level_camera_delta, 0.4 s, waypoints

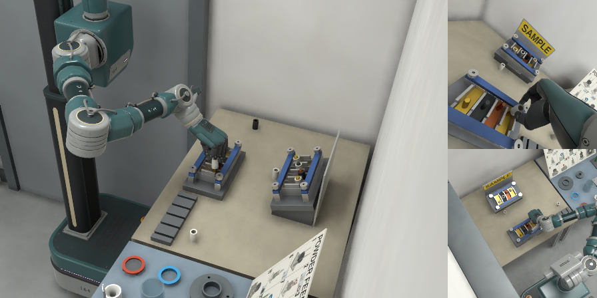R 29 1063 1281, 7 100 -4, 94 -8 -34, 7, tips 15 32 124, 15 62 125, 7 46 62, -10 43 56, -22 42 50. Base. Camera 1170, 3 63 78, 100 -5 0

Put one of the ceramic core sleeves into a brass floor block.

R500504499500500500493t501510497i501491497m500500500r499500500l500500500 B500500500
